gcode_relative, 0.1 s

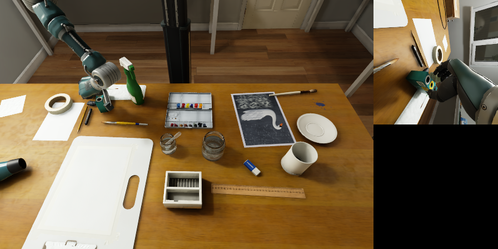R 440 -163 85, -51 -29 -81, 51 -86 -1, 46, tips 15 18 124, 21 79 125, 4 80 125, -12 80 122, -28 82 109. Base. Camera 885 421 685, -55 -22 -80, -33 94 -3

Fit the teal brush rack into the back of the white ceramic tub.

G91 G1 X0.1 Y0.2 Z-6.8 A0.0 B0.0 C0.0 S49.7
